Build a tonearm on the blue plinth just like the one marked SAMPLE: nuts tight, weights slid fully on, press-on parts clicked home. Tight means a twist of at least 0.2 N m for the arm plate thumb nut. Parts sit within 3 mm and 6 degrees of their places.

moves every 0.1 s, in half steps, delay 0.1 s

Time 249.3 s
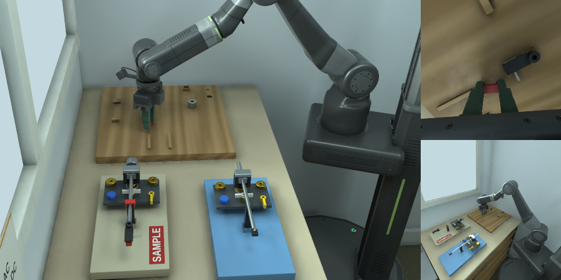C534 R462715586499600500531500595022e539604589

R557470414500526500500
R563474403500530500500
R566476399500532500500
R566476399498532500500
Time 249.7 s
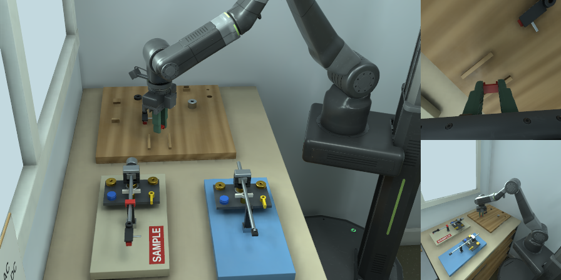C534 R473709569500600501548500588022e548598582

R568474400498532500500
R568476400498532500500
R567476398500532500500
R566476399500532500500
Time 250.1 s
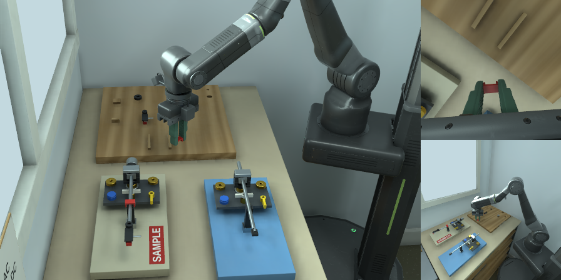C534 R487704546500600500568500573022e559593573

R566476399498532500500
R566476399498532500500
R566476399498532500500
R567476398498532500500
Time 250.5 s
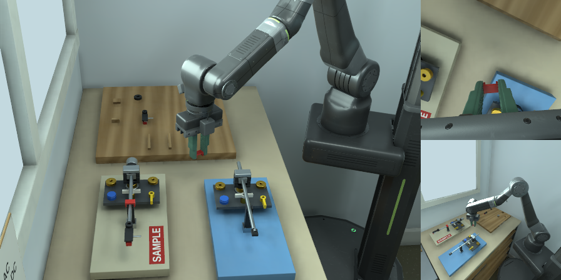C534 R501699524500600500584500555022e568592565

R568476400500532500500
R566476399500532500500
R566478399498532500500
R564478401498530500500
